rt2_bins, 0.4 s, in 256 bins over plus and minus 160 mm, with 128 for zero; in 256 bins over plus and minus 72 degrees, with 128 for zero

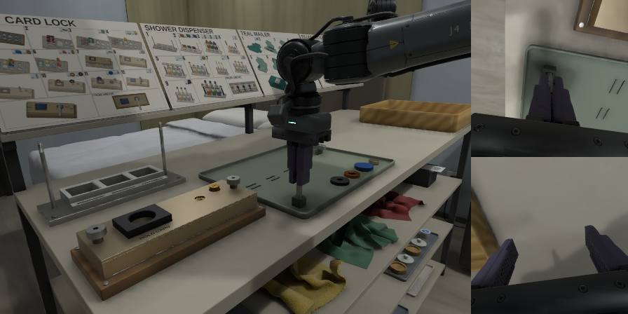R 428 -345 221, 0 0 -100, 0 100 0, 94. L 272 325 63, 0 -1 -100, 100 -1 0, 7. Base. Camera -42 778 271, 70 -65 -29, -69 -73 -3

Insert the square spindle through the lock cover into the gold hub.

0 128 128 128 128 128 128 0 138 146 174 128 128 128 255 128 128 128
